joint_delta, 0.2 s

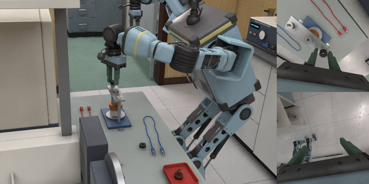R joints 60 115 -6 127 123 -96 31, 305 -421 215, 0 0 -100, 0 -100 0, 110. L joints 135 33 -91 81 -80 98 -104, 584 200 154, 1 0 -100, 46 -89 0, 33. Torso joints 359. Base. Camera 901 1500 716, -29 -86 -42, -95 30 4

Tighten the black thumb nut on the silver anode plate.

R500501501499501499500500 L509501488501508492793500 B500500500
